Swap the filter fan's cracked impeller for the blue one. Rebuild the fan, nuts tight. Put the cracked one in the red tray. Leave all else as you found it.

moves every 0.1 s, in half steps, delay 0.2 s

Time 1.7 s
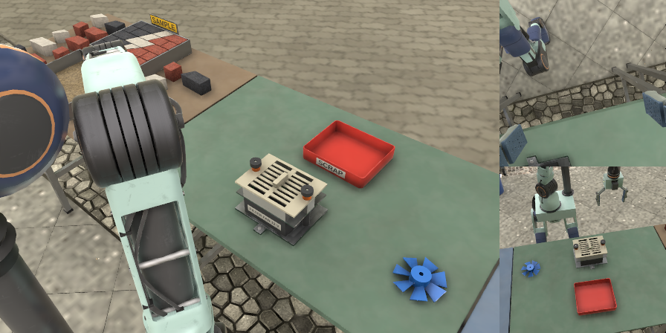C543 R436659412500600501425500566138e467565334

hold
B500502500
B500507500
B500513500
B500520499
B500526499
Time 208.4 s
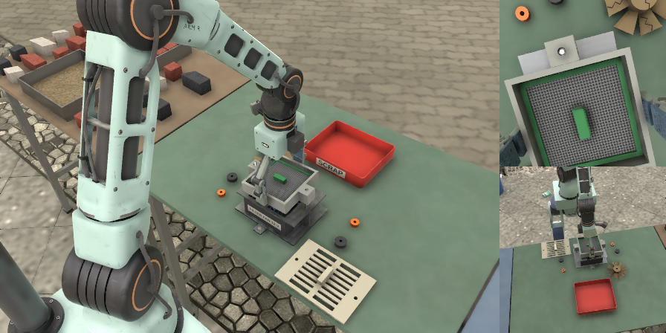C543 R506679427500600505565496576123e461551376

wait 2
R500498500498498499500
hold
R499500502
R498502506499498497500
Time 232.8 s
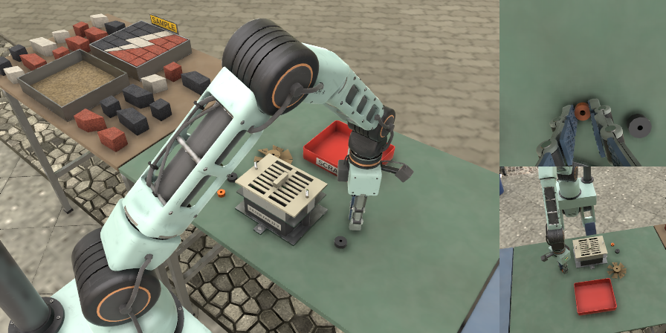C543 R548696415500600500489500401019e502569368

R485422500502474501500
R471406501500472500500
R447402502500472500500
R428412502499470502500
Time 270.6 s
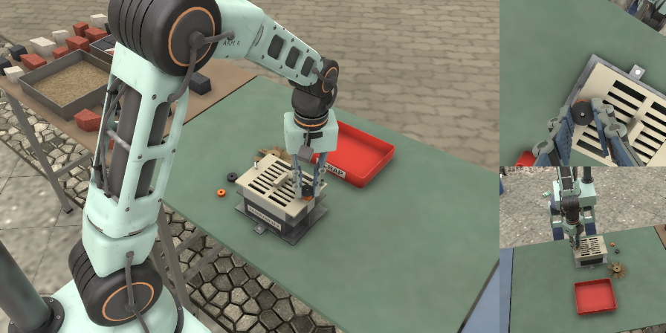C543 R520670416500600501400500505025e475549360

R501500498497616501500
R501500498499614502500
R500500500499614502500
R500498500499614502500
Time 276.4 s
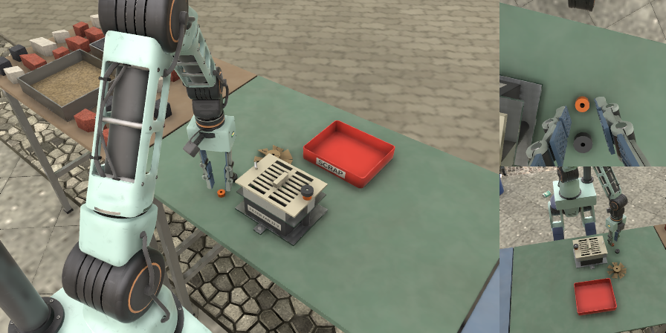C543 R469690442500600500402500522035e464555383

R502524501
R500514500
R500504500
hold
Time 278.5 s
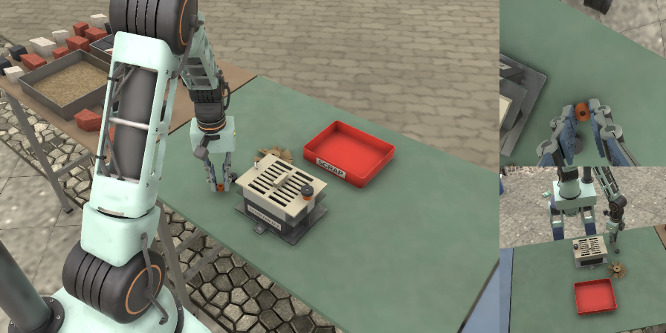C543 R470689442500600500401500490018e467556383

R507406499499396502500
R518426499500394500500
R532448496500392500500
R552464494499392502500
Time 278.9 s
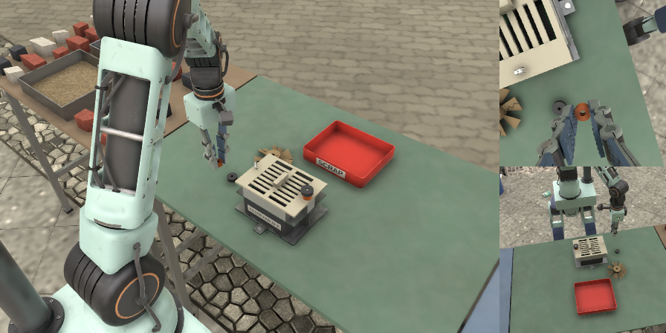C543 R471668442500600501435500424018e467550370

R568472492500396500500
R572476493500398500500
R563482494500402500500
R550502495500408500500
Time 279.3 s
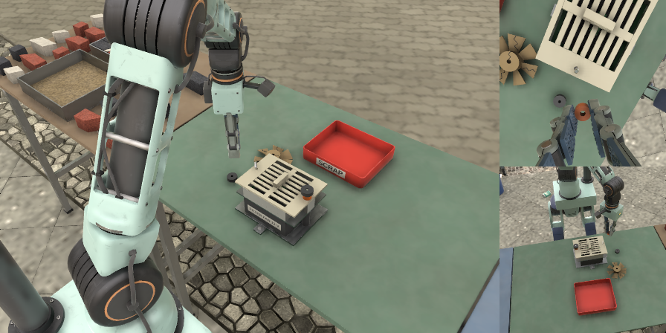C543 R483660441500600500508500400018e472549365

R535522495501420498500
R518532499501452498500
R504530500
R500518500
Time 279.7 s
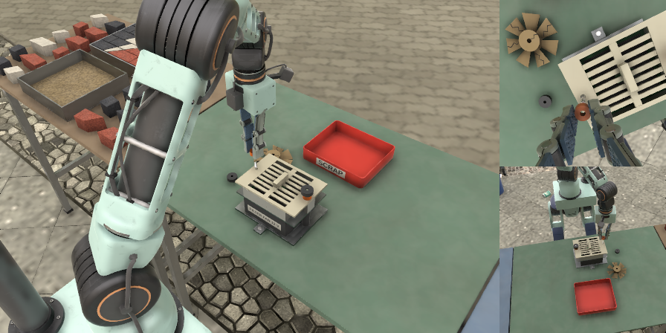C543 R492662440500600500565500424018e480552363

hold
hold
R500500500
R500506500
R500510500
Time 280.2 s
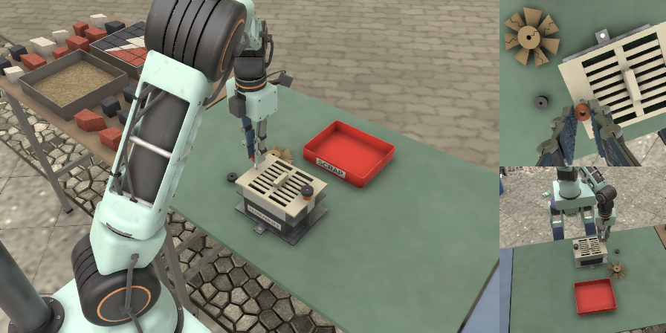C543 R493665440500600500567499426018e482553364

R500512500
R500512500
R500512500
R500512500
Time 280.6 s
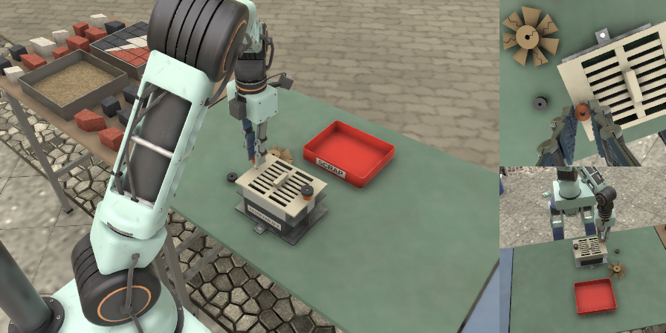C543 R493667440500600499567499426018e483554364

R500510500
R500512500
R500512500
R500512500
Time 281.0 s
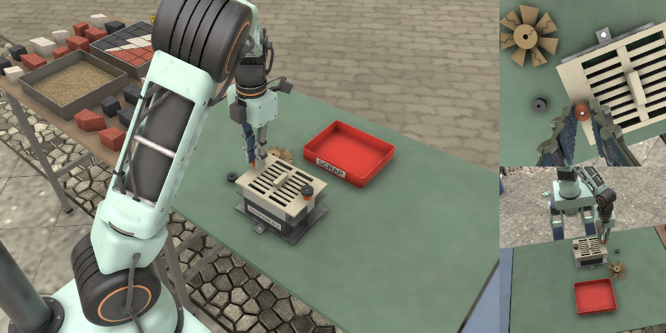C543 R493669440500600500567499426018e484554365

R500510500
R500512500
R500512500
R500510500
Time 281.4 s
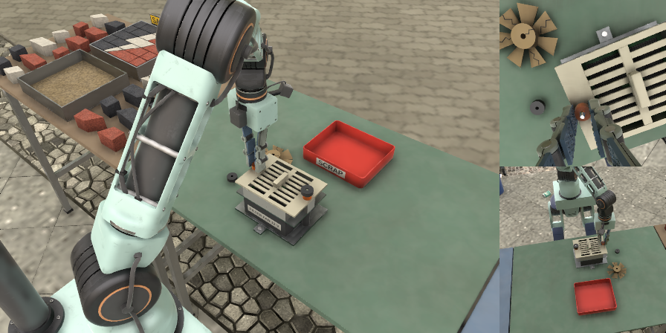C543 R492672440500600500567500426018e485555366

R500500500
hold
hold
hold
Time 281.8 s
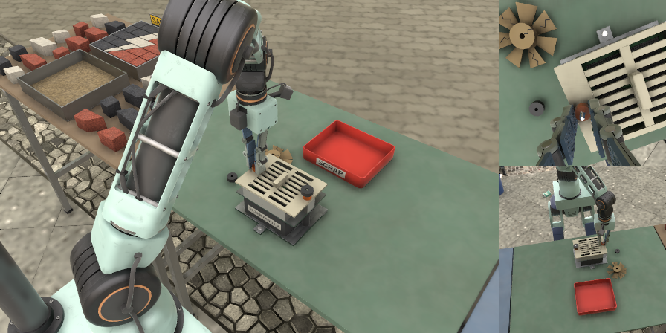C543 R492673440500600500567500426018e485556367

hold
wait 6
R500500500500500500517
hold
hold
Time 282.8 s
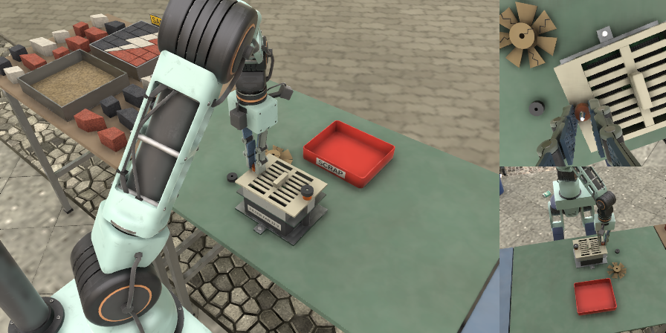C543 R492673440500600500567500426018e485556367

hold
R500496500
R500478500502498501500
R497456501502496501507
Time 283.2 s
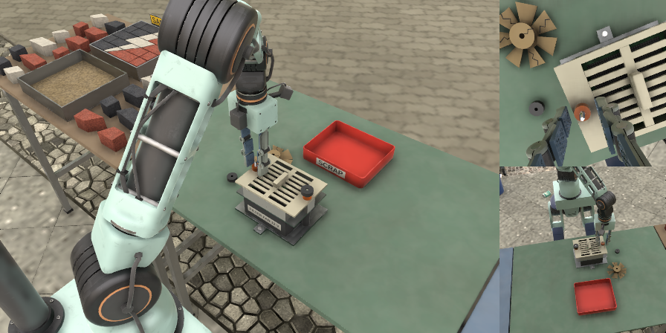C543 R492673440500600500567500426035e485556367

R493442506500494500500
R483444515500492500500
R472468525500492500500
R462498534497492501500
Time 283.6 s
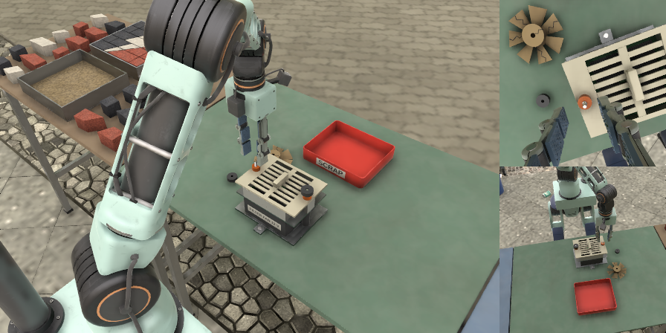C543 R491663441500600501570500428042e482553364

R461528536497492501500
R465550533500494500500
R468570530502494501500
R469588528500492500500
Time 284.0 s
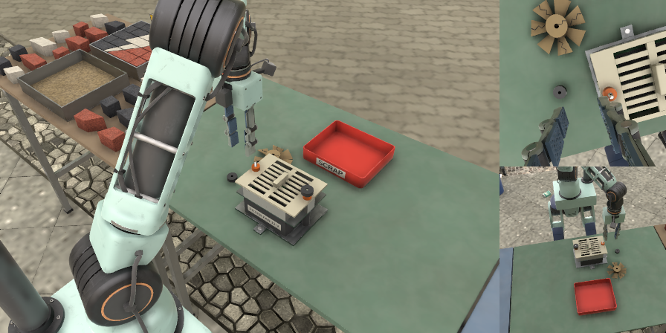C543 R484664448500600499574500433042e482555368

R473590523500492500500
R477576519501494498500
R486556514503494499500
R492540510502494501500
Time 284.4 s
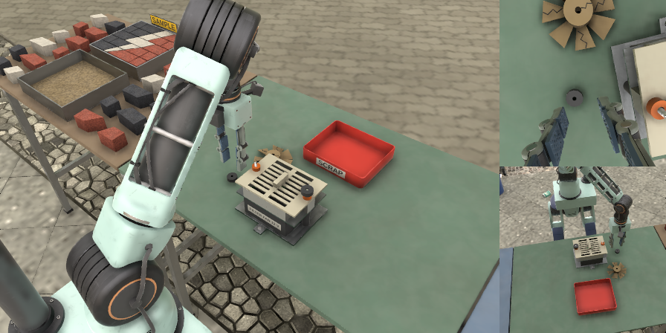C543 R477682453500600499577500437042e486563380

R497522503
hold
hold
hold
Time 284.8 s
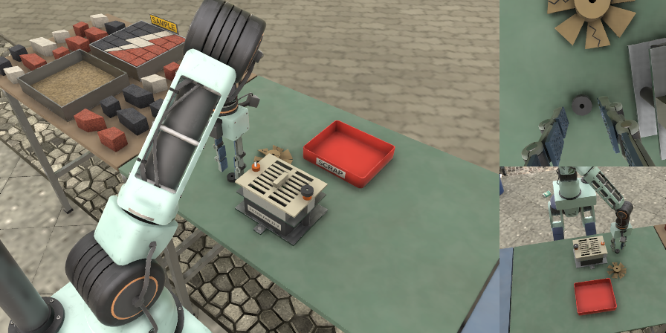C543 R476690455500600500579500439042e487567386

hold
hold
hold
hold
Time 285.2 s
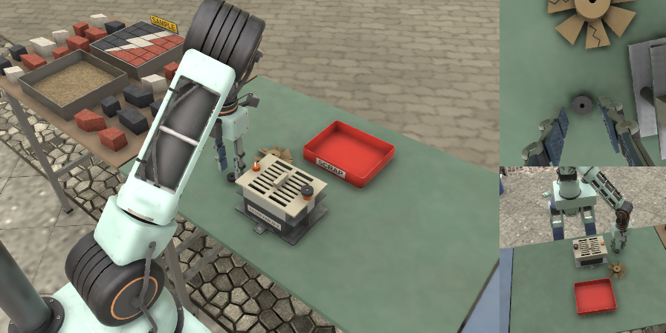C543 R476689455500600500579500439042e487567386

R500516500
R501530503501500498500
R501534503
R500526500
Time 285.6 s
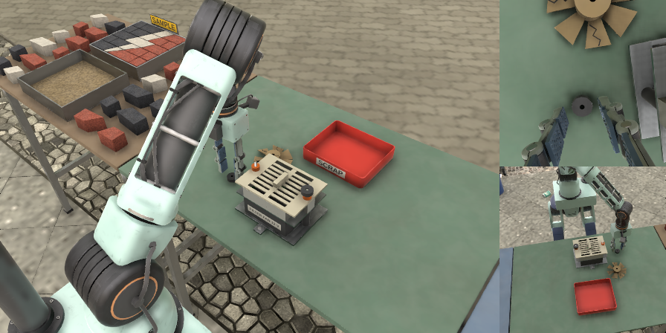C543 R476692455500600500579500439042e487568386

R500514500
hold
hold
R500500500500500500475
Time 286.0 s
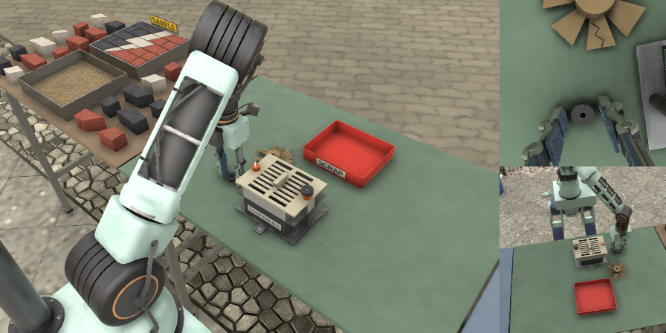C543 R476696455500600500579500439042e488570389

hold
hold
hold
hold
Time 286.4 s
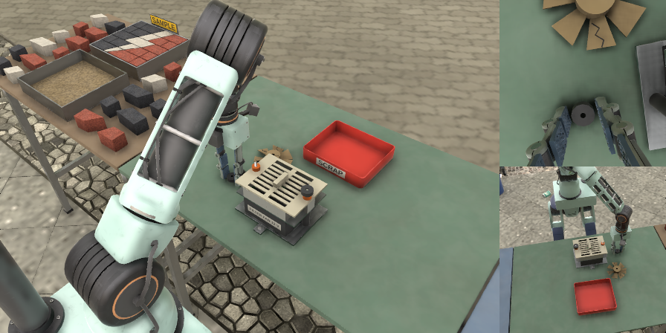C543 R476696455500600500579500439030e488570389

hold
hold
hold
hold
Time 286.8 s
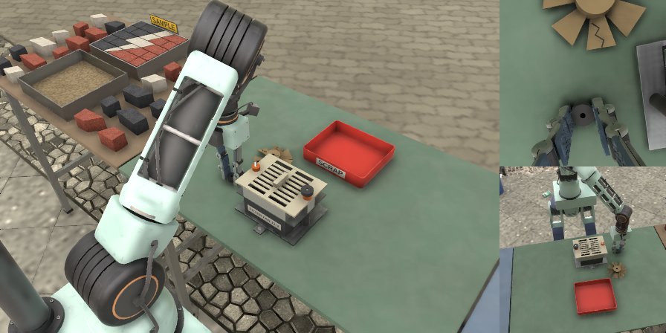C543 R476696455500600500579500439026e488570389

hold
hold
hold
hold
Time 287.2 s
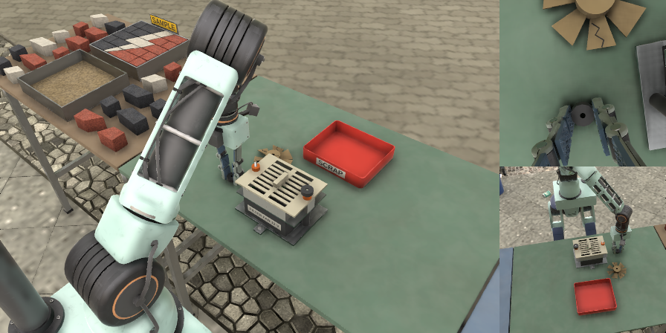C543 R476696455500600500579500439026e488570389

hold
R501474498500494500500
R504446495500490500500
R512418488500488500500
